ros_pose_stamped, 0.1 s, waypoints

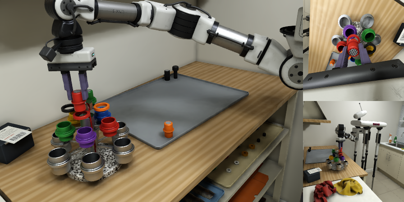R 634 484 254, -1 0 -100, 80 60 0, 28. Base. Camera 9 853 541, 63 -65 -41, -73 -68 -5
pose: {position: {x: 0.6342, y: 0.4842, z: 0.2537}, orientation: {x: -0.446, y: -0.895, z: 0.000, w: 0.004}}
gripper: {position: 0.0282}
base: {forward: 0.0000, left: 0.0000, turn_left: 0.000}

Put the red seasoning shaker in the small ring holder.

pose: {position: {x: 0.6342, y: 0.4843, z: 0.2451}, orientation: {x: -0.447, y: -0.895, z: -0.002, w: 0.003}}
gripper: {position: 0.0173}
base: {forward: -0.0002, left: 0.0006, turn_left: 0.000}
